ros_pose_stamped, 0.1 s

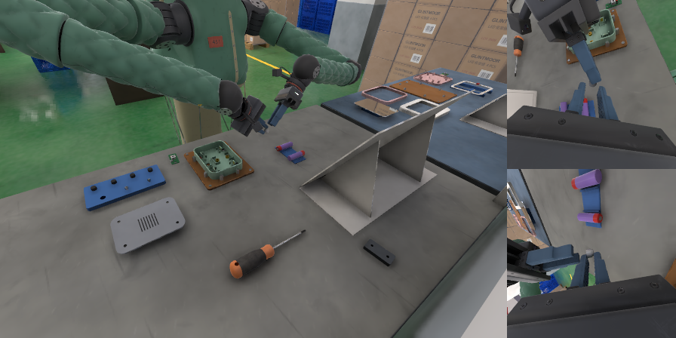R 571 -173 78, 0 71 -71, 0 -71 -71, 12. L 583 -136 94, 0 -71 -71, -79 43 -44, 23. Camera 1042 -679 473, -54 54 -64, 69 72 3
right_pose: {position: {x: 0.5705, y: -0.1726, z: 0.0780}, orientation: {x: -0.923, y: 0.001, z: -0.001, w: 0.384}}
right_gripper: {position: 0.0117}
left_pose: {position: {x: 0.5825, y: -0.1361, z: 0.0940}, orientation: {x: 0.406, y: -0.830, z: 0.345, w: 0.168}}
left_gripper: {position: 0.0231}

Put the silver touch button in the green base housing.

right_pose: {position: {x: 0.5705, y: -0.1727, z: 0.0781}, orientation: {x: -0.923, y: 0.001, z: -0.001, w: 0.384}}
right_gripper: {position: 0.0093}
left_pose: {position: {x: 0.5817, y: -0.1378, z: 0.0916}, orientation: {x: 0.406, y: -0.830, z: 0.345, w: 0.168}}
